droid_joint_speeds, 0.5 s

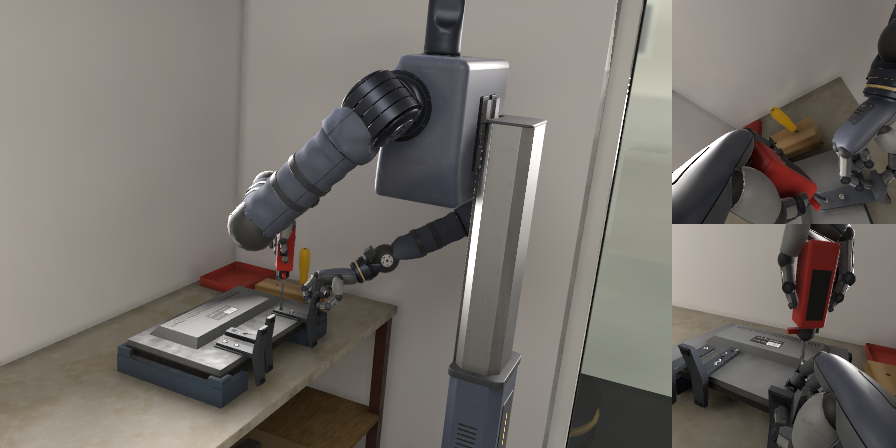R joints -15 36 -36 96 31 -2 30, 358 -118 119, 14 60 -79, 97 8 24, 1, tips 19 34 107, 19 55 109, 6 45 63, -10 43 56, -22 41 51. L joints 41 10 -68 86 49 -57 -11, 448 -119 239, -1 -1 -100, -28 96 -1, 34, tips 25 -23 124, 19 -74 125, 3 -70 125, -12 -65 121, -28 -69 109. Torso joints 927. Base. Camera -423 1335 794, 43 -86 -27, -88 -47 7

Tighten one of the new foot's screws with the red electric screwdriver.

[-0.01, 0.00, 0.00, 0.00, 0.00, 0.00, 0.00, 0.97, -0.001, -0.040, 0.020, -0.009, 0.036, 0.026, 0.000, 0.000, 0.000, 0.000, 0.000, 0.000, 0.000, 0.000, 0.000, -0.06, 0.01, 0.05, 0.13, -0.26, -0.06, 0.37, 0.79, -0.009, 0.000, 0.000, 0.000, 0.004, 0.000, 0.000, 0.000, 0.000, 0.000, 0.000, 0.000, 0.000, 0.000, 0.000, 0.000, 0.000, 0.000, 0.000]
